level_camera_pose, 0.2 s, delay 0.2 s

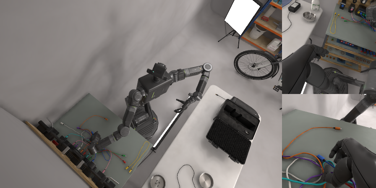R -257 1675 423, -44 85 30, 55 -1 83, 10, tips 18 29 107, 18 65 107, 6 44 74, -10 40 66, -21 39 59. L 541 1462 697, -68 66 31, 17 -27 95, 96, tips 15 12 123, 21 -106 124, 4 -106 125, -13 -107 122, -28 -104 102. Base. Camera 1720, 11 87 48, 99 -13 0
R436919356456585530555499583010t500500500i500500500m500500500r500500500l500500500 L635866424432566531517473595096t500500500i500500500m500500500r500500500l500500500 B500500500

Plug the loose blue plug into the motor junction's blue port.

R436920356456585530556500583010i500500499
